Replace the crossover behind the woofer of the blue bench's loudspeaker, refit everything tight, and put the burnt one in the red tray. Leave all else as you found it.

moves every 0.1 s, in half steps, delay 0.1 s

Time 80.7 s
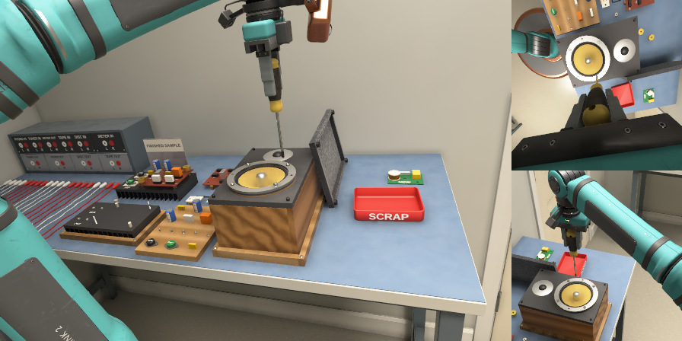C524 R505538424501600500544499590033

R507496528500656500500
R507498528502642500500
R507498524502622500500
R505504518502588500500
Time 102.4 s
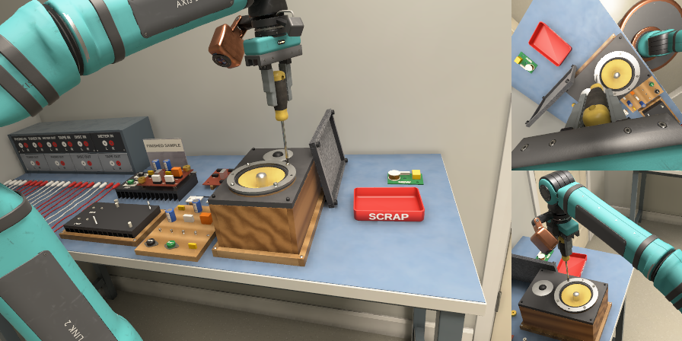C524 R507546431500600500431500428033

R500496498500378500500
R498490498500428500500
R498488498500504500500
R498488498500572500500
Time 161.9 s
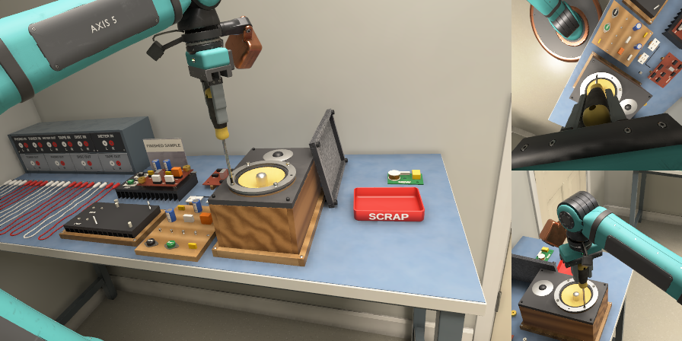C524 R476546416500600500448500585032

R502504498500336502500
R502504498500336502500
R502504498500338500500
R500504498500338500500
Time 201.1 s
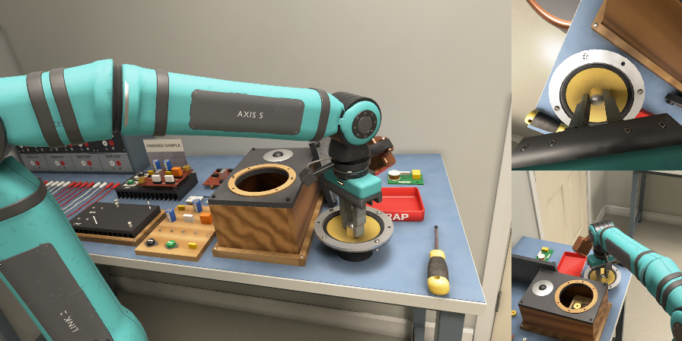C524 R534608399500600500457500590024

R498498500500500500514
hold
hold
hold
hold
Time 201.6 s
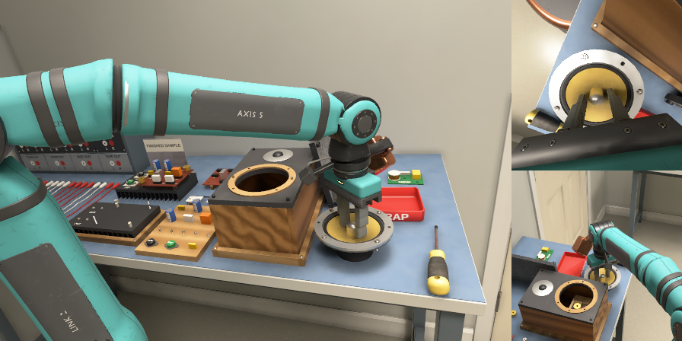C524 R534607399500600500457500590038

R498498498
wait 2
R498484498
R496468500500500500497
R490436504500506500500
R480410509500518500500
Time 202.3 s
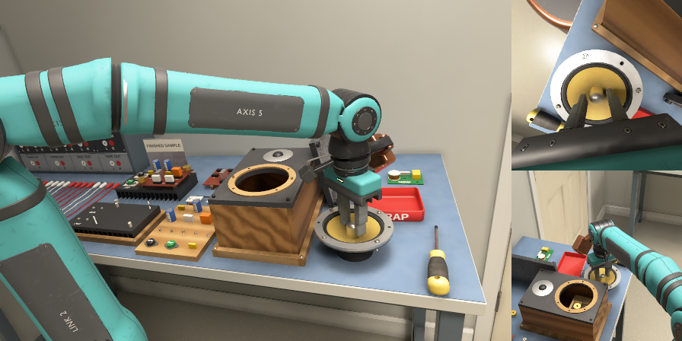C524 R534604399500600500457500591035

R461396519498552500500
R443394530496588500500
R431404536496616500500
R429414536496632500500
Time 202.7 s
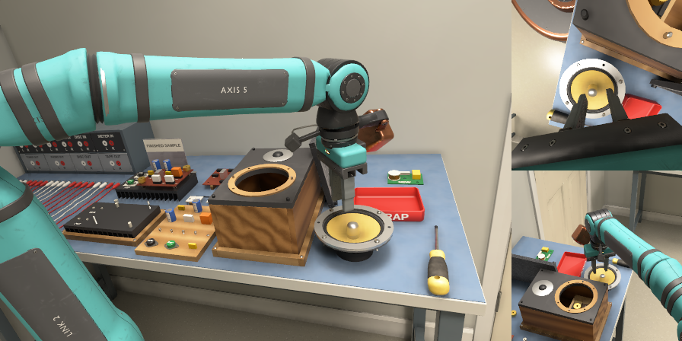C524 R529591402500600499482501598035

R429424534494640498500
R433434534494642498500
R433444534494642498500
R433452534494640496500
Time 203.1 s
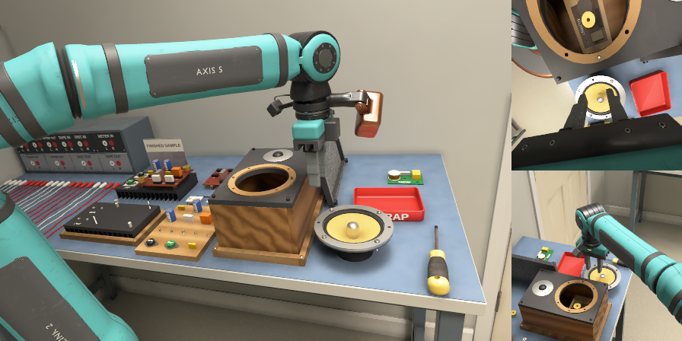C524 R519580408499600497550503586035

R431462534494640496500
R427470536492638496500
R421476541492636496500
R415484545492632496500
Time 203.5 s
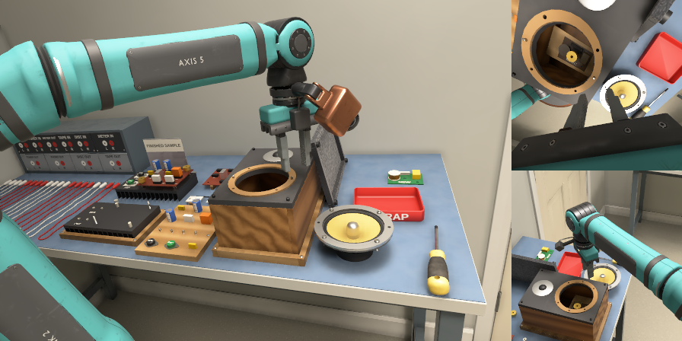C524 R509574413498600495595503532035

R412494547494626494500
R417510543494606496500
R429526536496582496500
R449540526498552498500
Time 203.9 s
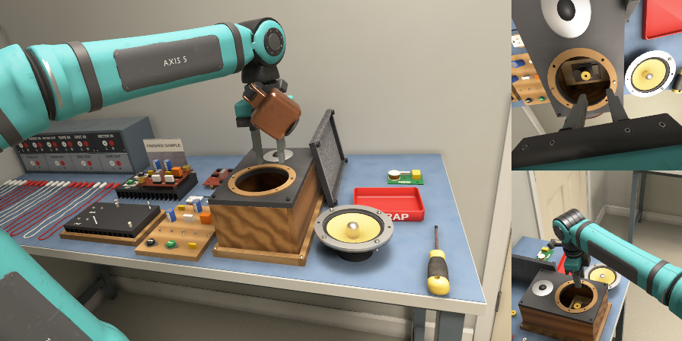C524 R497574420497600492596500471035

R468544515
R484534507
R494520502500504502500
R498508500
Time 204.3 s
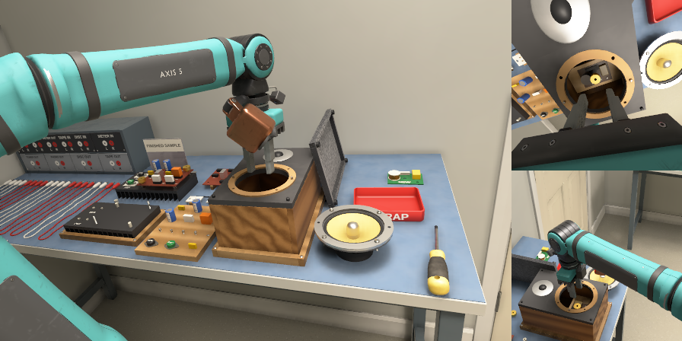C524 R492580423497600492589499455035

hold
hold
hold
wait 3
R498514498
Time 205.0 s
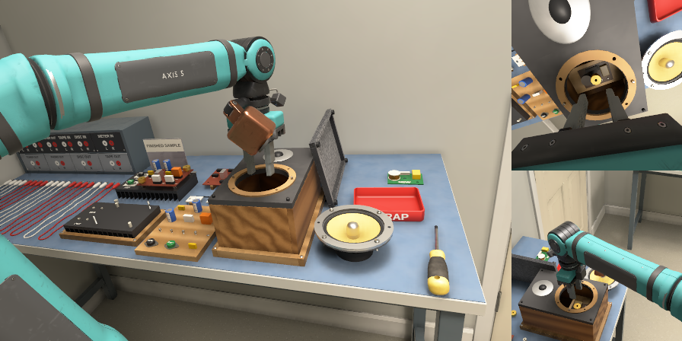C524 R492581423496600492589500455035

R498532498
R498562498
R500582498
R500584498
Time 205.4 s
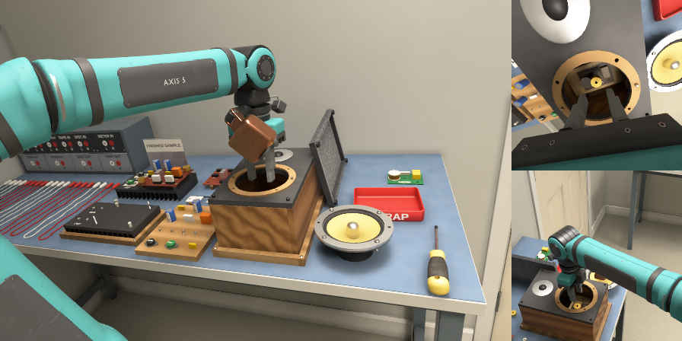C524 R492586423496600492589500455035

R500572498
R498554498
R498538498
R498524498
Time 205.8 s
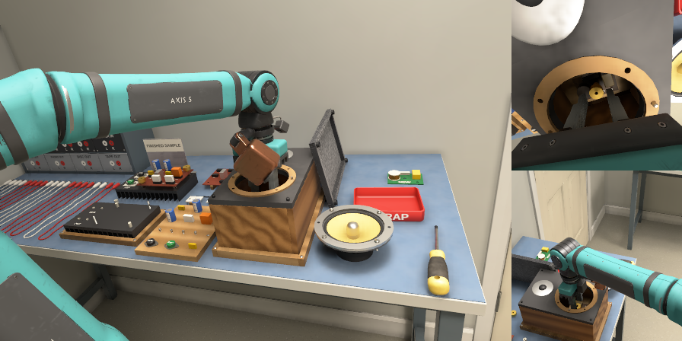C524 R492597423496600492589500455035

hold
hold
R500500498
hold
hold
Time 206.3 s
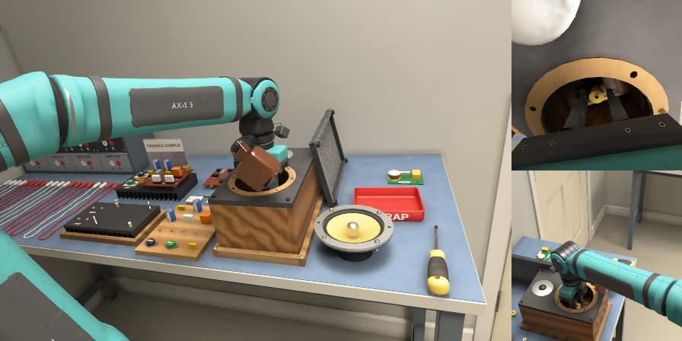C524 R492599423496600492589500455035

R500498498500500500465
hold
hold
hold
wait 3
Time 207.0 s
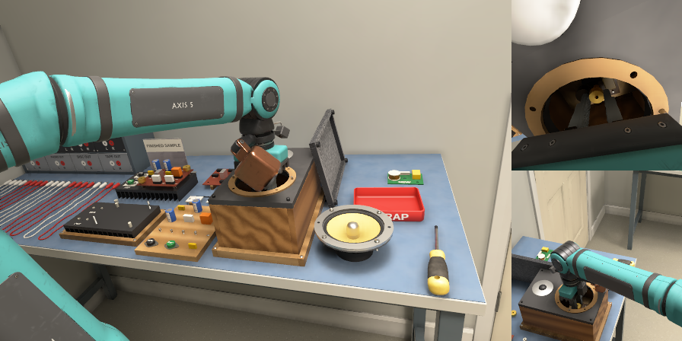C524 R492599423496600492589500455025

hold
R500498498500474498500
R500498498500428500500
R500498498500384500500
R500498498502354500500
R500498498502342500500
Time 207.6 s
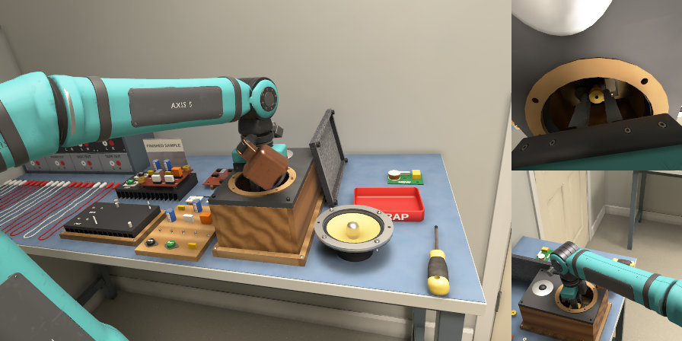C524 R492599423499600491599500488025

R500498498502338500500
R498498500500338500500
R498498500500340500500
R498498498500344500500
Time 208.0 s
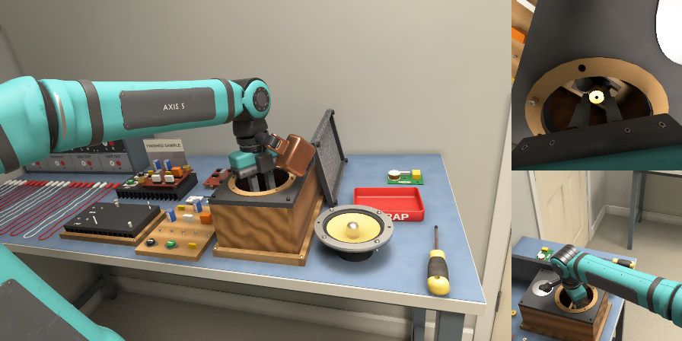C524 R492599423505600493576500565025

R498498498500346500500
R498498498500350500500
R498498498500350500500
R498498498500352500500
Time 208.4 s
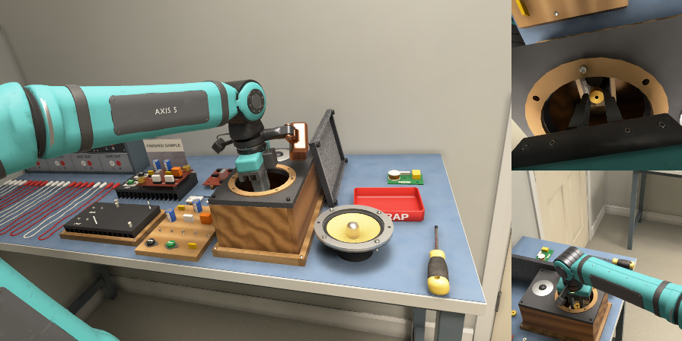C524 R492599423509600499508500600025

R498498498500352500500
R498498498500352500500
R498498498500352500500
R498498498500350500500
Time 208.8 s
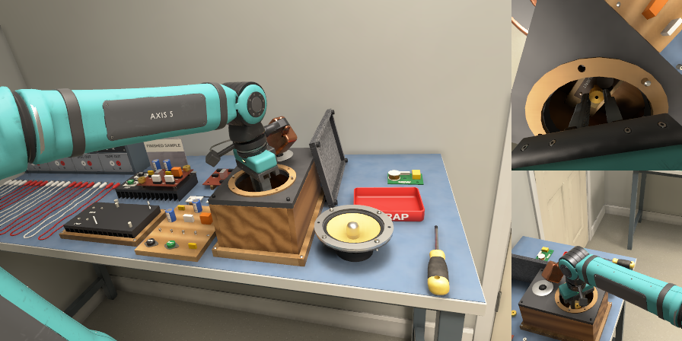C524 R492599424508600505445500583025

R498498498500352500500
R498498498500352500500
R498498496500352500500
R498498496500350500500
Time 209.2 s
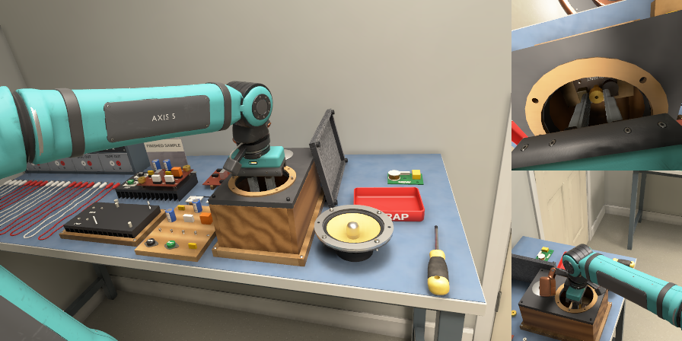C524 R492599424502600509402500522025

R498498496498348500500
R498498496498346500500
R498498496498342500500
R498498496498340500500
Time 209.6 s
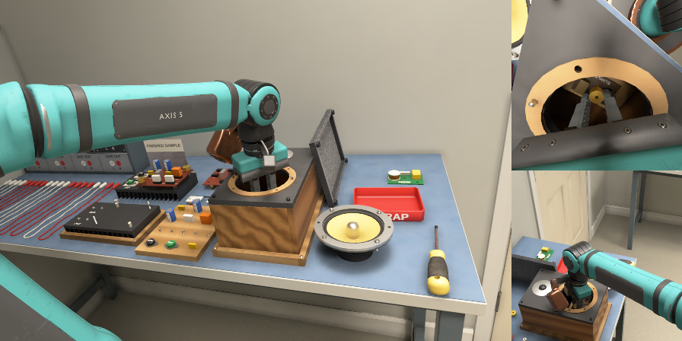C524 R492599424495600507420500440025

R500498496498338500500
R500498498498336500500
R500498498498334500500
R500498498498346500510
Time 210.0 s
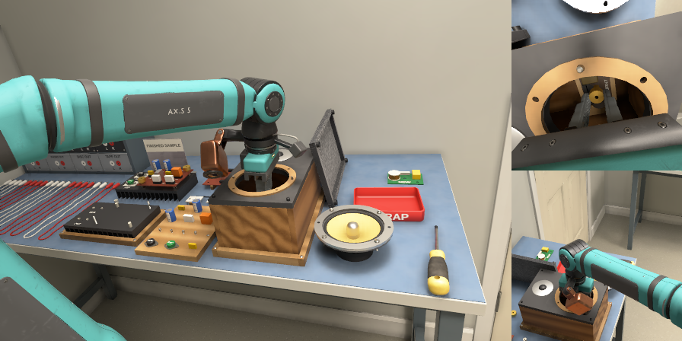C524 R492599423492600501491500400025

R500498498498388500508
hold
hold
R498498498500506500500
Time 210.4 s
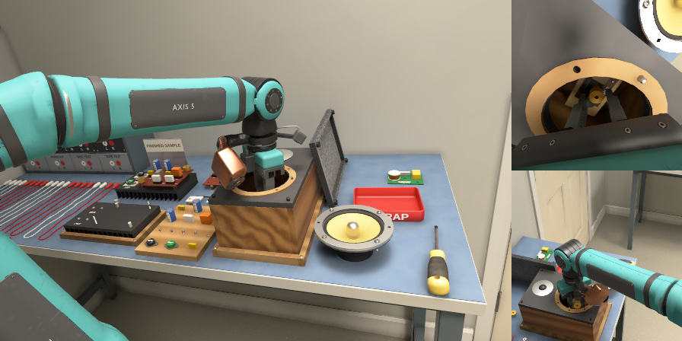C524 R492599423492600496545500411033

R498498498500556500500
R498498498500604500500
R500498498500640500500
R500498498500656500500
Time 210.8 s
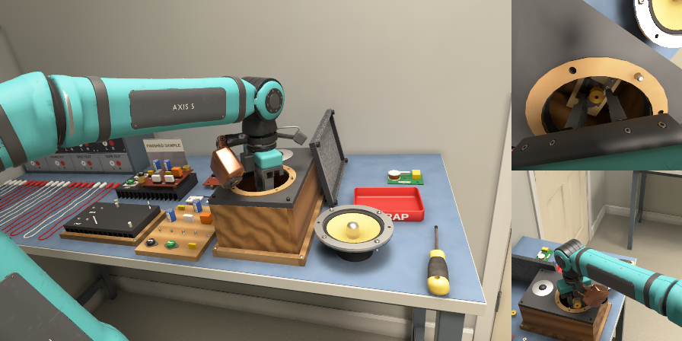C524 R492599423492600497530500404033

R500500498500660500500
R500500498502662500500
R500498500502660500500
R500498500502658498500
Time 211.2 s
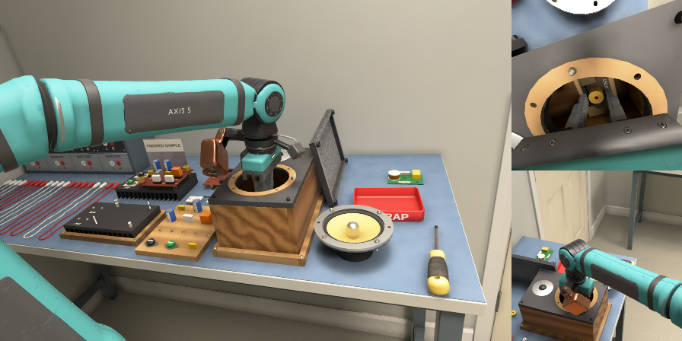C524 R492599423492600503452499412033

R500498498502654500500
R498498498500652500500
R500498498502650500500
R500498498500650498500
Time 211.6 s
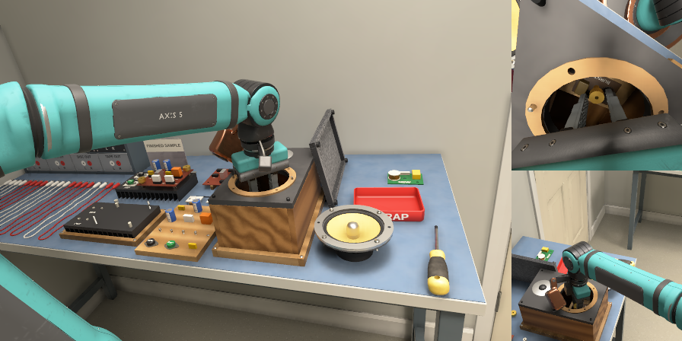C524 R492599423498600508401500483033

R500498498500648498500
R498498498500648498500
R500498498502648498500
R498498498502648498500
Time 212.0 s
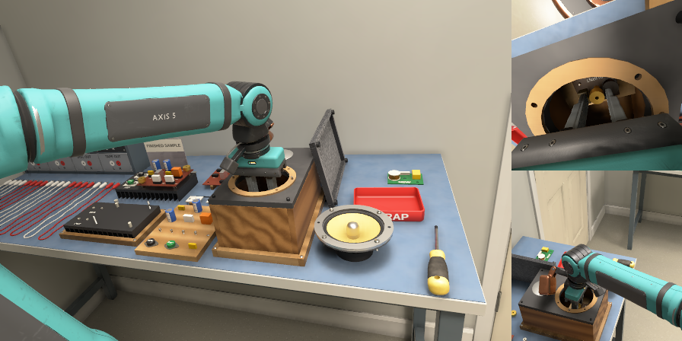C524 R492599423505600506417500556033

R500498498502650498500
R500498498500650500500
R500498498500648500500
R500498498500648500500
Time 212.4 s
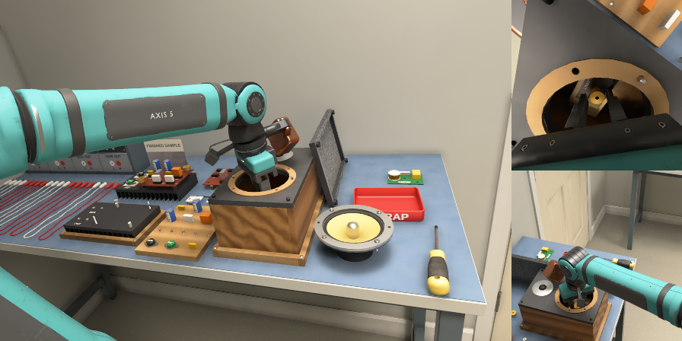C524 R492599423508600502479500598033

R500498498500650498500
R498498498500654498500
R498498498500656498500
R498498500500660500500
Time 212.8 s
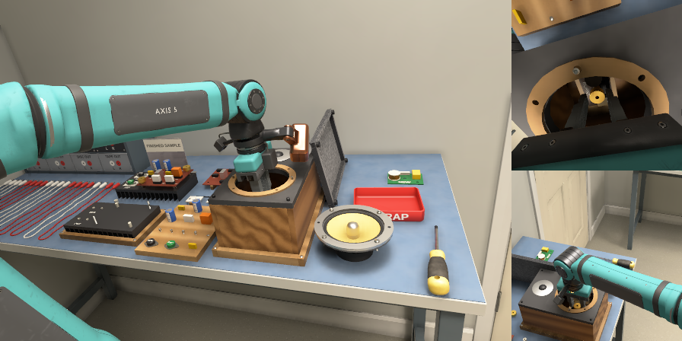C524 R492599423508600496544500590033

R498498498500662500500
R500498498500662500500
R500498498498664500500
R500498498498662500500
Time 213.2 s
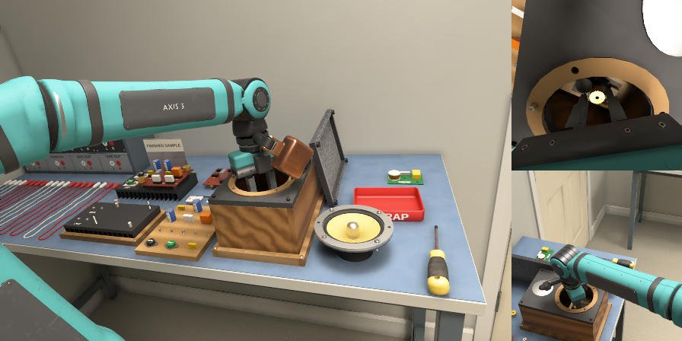C524 R492599423503600492596499529033

R500500500498626502500
hold
R498498498500536500500
R498498498
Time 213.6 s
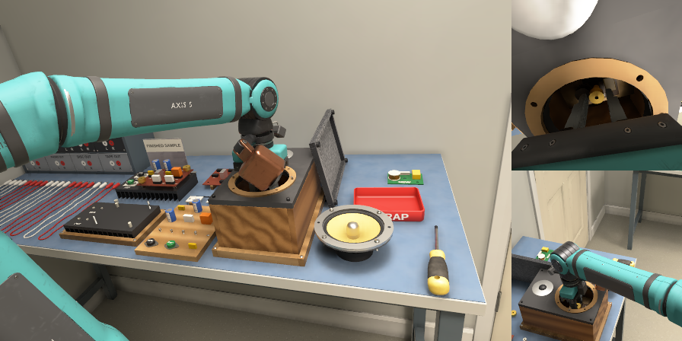C524 R492599423497600492591500459033

hold
hold
hold
R500498498500500500467
hold
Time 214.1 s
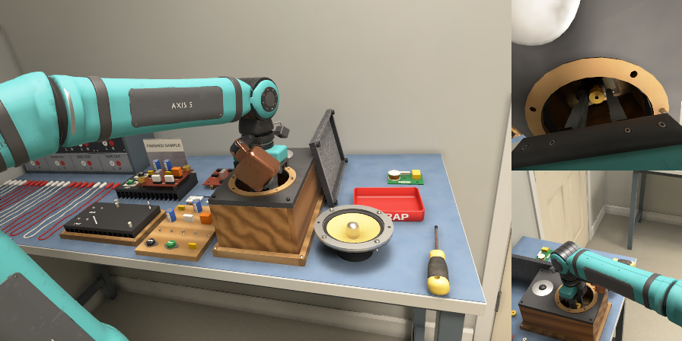C524 R492599423496600492589500454033

hold
hold
R500498498500494500500
R500498498500456500500
R500498498500408500500
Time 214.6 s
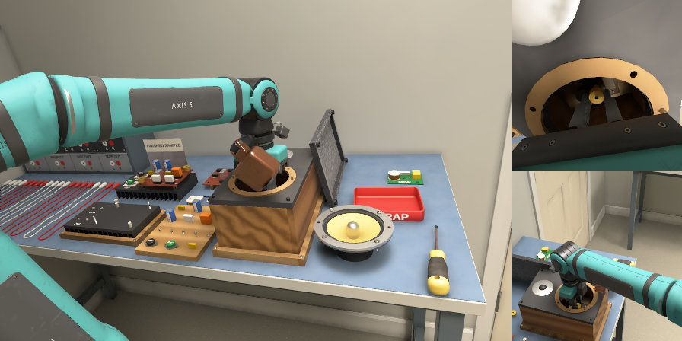C524 R492599423496600492589500455024

R500498498500368502500
R500498498500348502500
R500498498500342502500
R498498498500338502500
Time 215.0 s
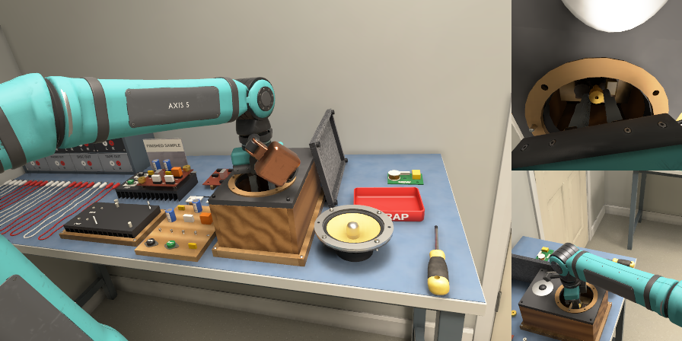C524 R492599423502600491599500516024

R498498498500340500500
R498498498500340500500
R498498498500344502500
R498498498500346502500
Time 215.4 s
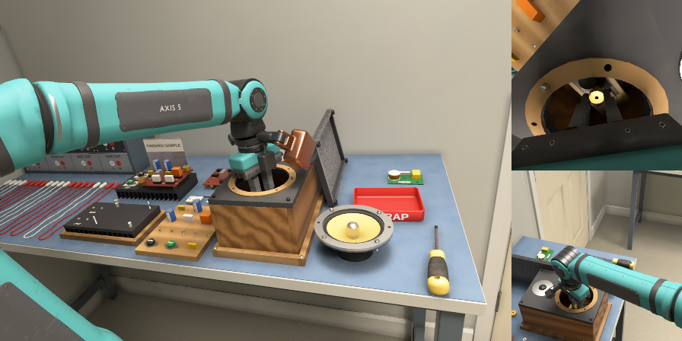C524 R492599423507600494564500577024

R498498498500350502500
R498498498500352500500
R498498498500352500500
R498498498500352500500
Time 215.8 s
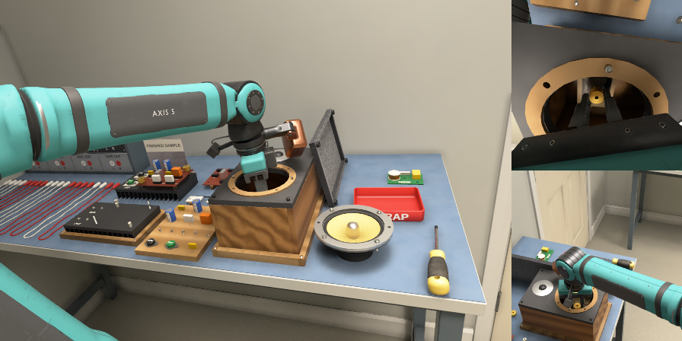C524 R492599423509600501491500600024

R498498498500352500500
R498498498500352500500
R498498498500352500500
R498498498498352500500
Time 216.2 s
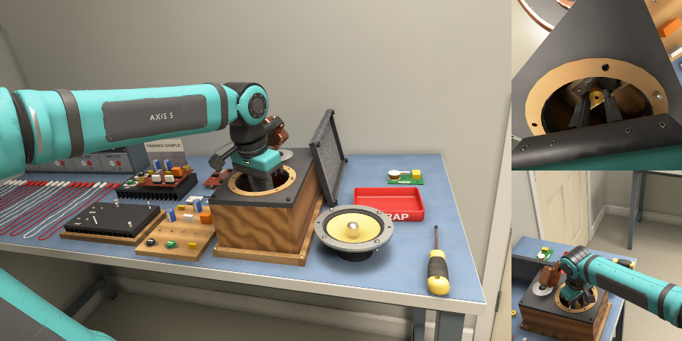C524 R492599424506600507425500566024

R498498498498350500500
R498498496498350500500
R498498496500350500500
R498498496500348500500
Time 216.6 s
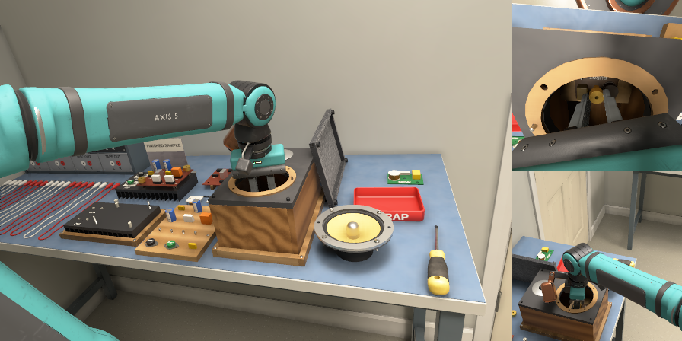C524 R492599424500600509400500495024

R498498496500344500500
R500498496500342500500
R500498496500338500500
R500498498500338500500
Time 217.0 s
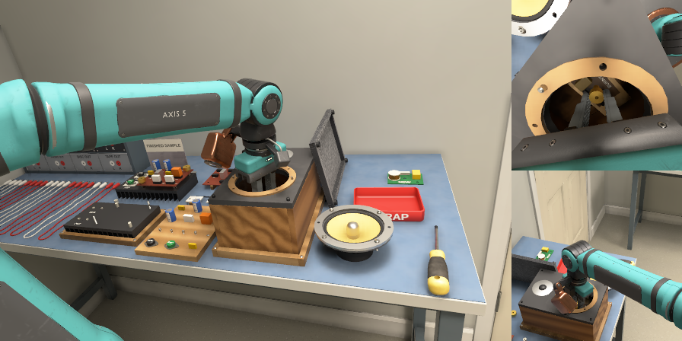C524 R492599424494600506433500426024

R500498498500336500500
R500498498500334500510
R500498498500362500509
R500498498500408500500
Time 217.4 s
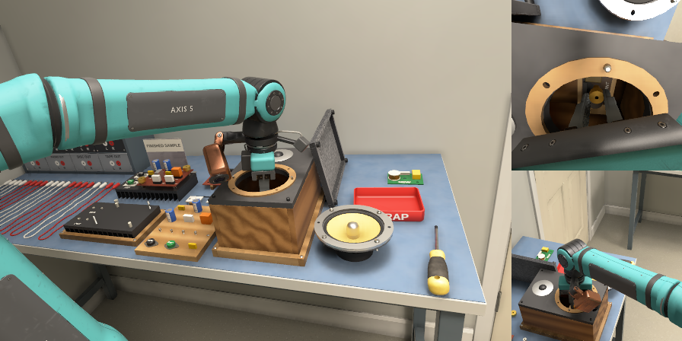C524 R492599423491600499510500400024

hold
hold
R498498498500524500500
R498498498500576500500
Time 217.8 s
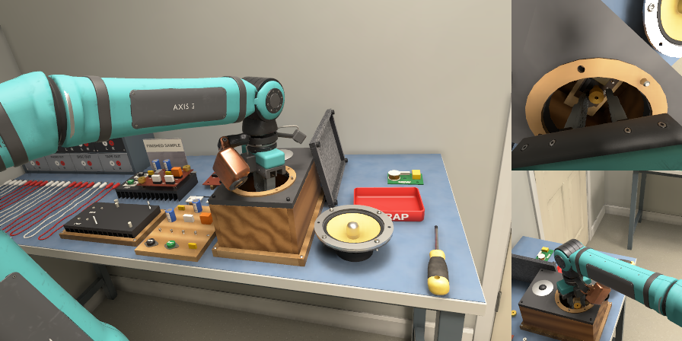C524 R492599423492600496547500412033

R498498498500620500500
R500498498500648500500
R500498498500658500500
R500498500500662500500
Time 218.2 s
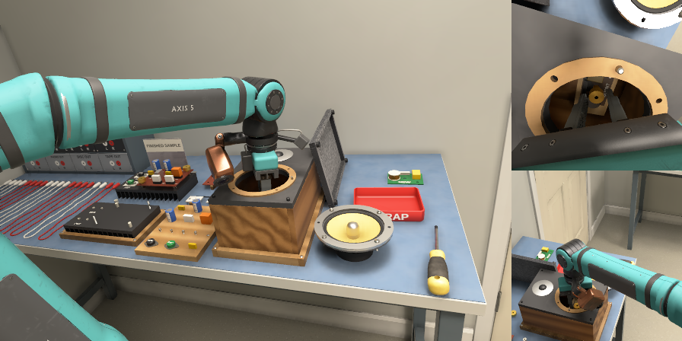C524 R492599423491600500504500400033

R498498500500662500500
R500498500500660500500
R500498498500656500500
R500498498502654500500
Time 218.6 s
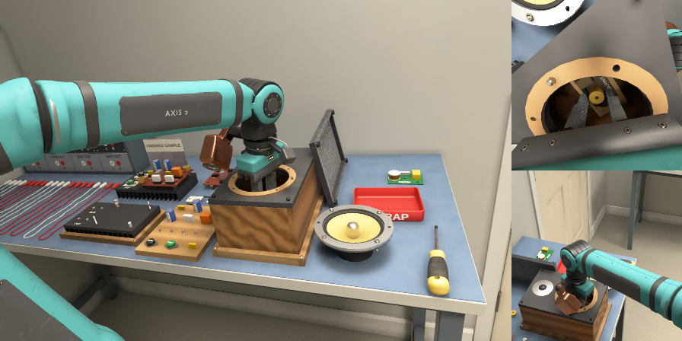C524 R492599424494600506429500430033

R500500498502652498500
R500500498502650498500
R500498498500648498500
R498498498502648500500
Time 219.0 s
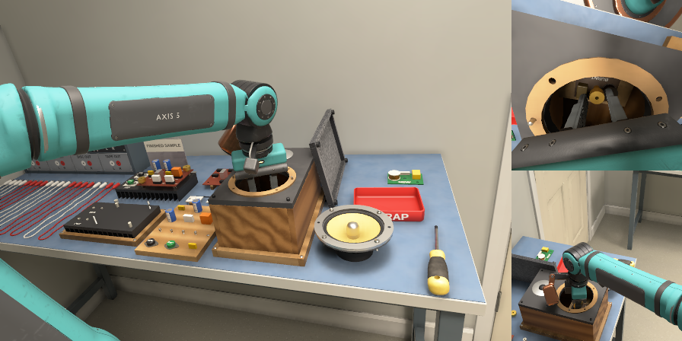C524 R492599423500600508400500501033

R500496498502648500500
R498498498502648500500
R500498498500648500500
R500498498500648498500
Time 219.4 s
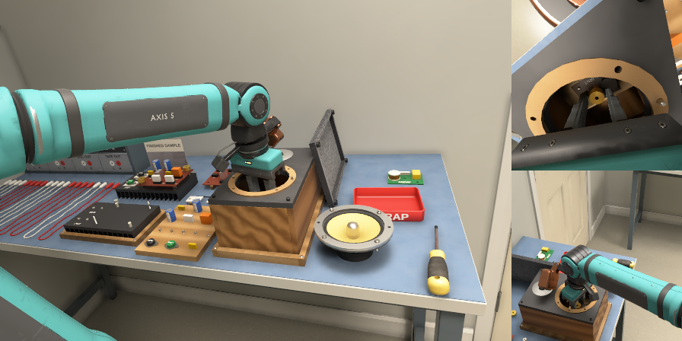C524 R492599423506600506428500569033

R500498498500648498500
R500498498500648498500
R500498498500650500500
R500498498500652500500
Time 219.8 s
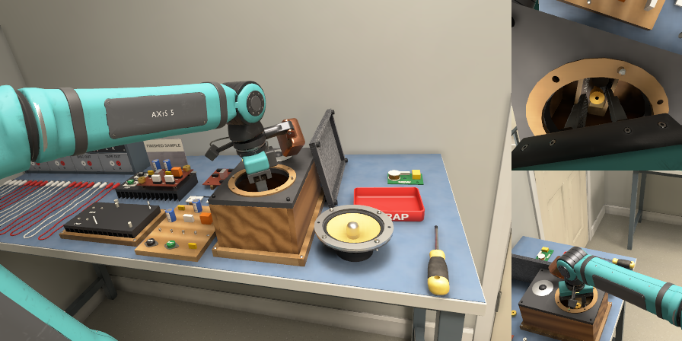C524 R492599423509600500505500600033

R498498498500656500500
R498500498498658500500
R498500498498660500500
R498498498498662500500
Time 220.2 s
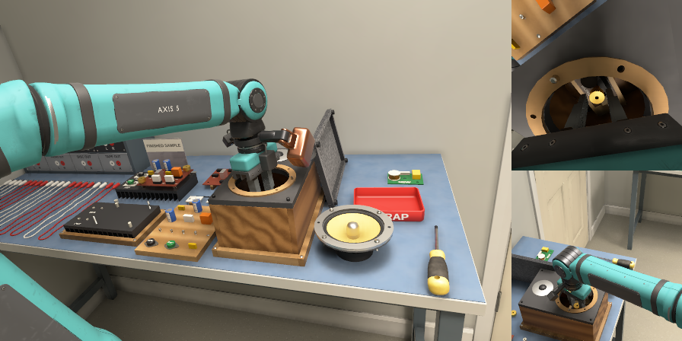C524 R492599423506600494575500566033

R500498498498664500500
R500498498500666500500
R500498500500650500500
R498498498500606500500
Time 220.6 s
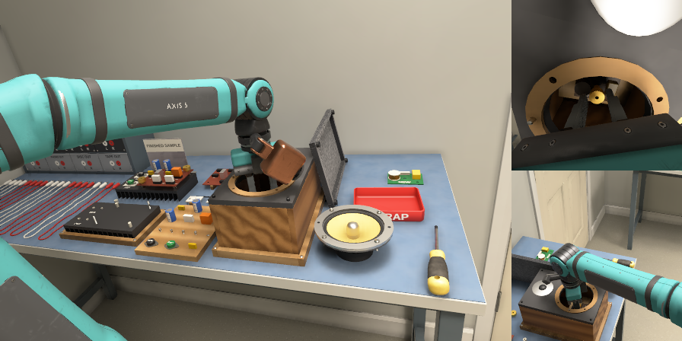C524 R492599423500600492600500499033

R498498498
hold
hold
hold
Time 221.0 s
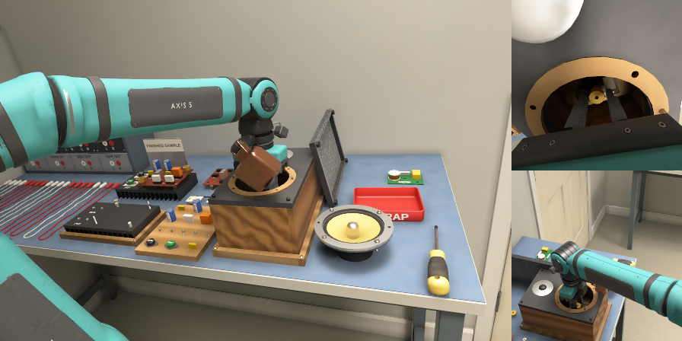C524 R492599423496600492590500456033

hold
R500498498500500500467
hold
hold
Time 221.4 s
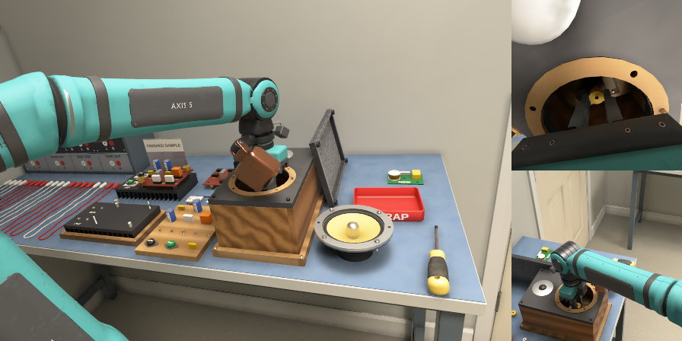C524 R492599423496600492589500455025

hold
R500498500500482500500
R500498500500438500500
R500498500500392500500
R500498500500358500500
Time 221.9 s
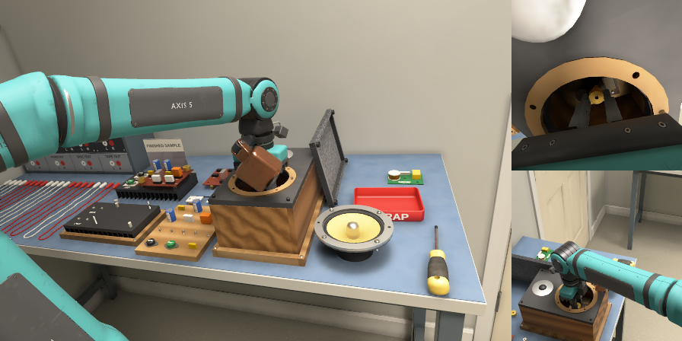C524 R492599423497600492592500461025

R500498500500344500500
R500498500500338500500
R498498500500338500500
R498498500500338500500
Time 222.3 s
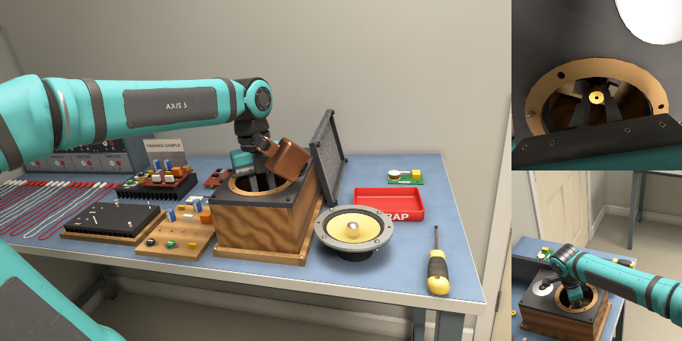C524 R492599423503600491594500533025

R498498500500340502500
R498498498500344502500
R498498498500346502500
R498498498500350502500
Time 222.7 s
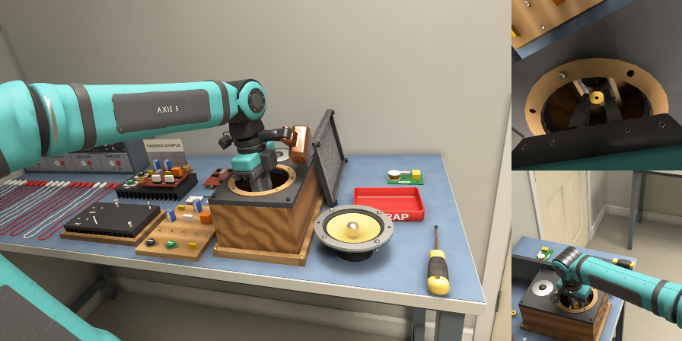C524 R492599423509600496540500592025

R498498498500350502500
R498498498500350500500
R498498498500350500500
R498498498500350500500
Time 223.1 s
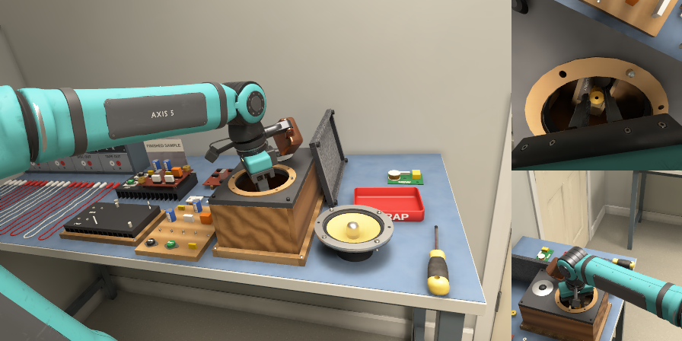C524 R492599424508600503465500594025

R498498498500350500500
R498498498500350500500
R498498498500352500500
R498498496500352500500
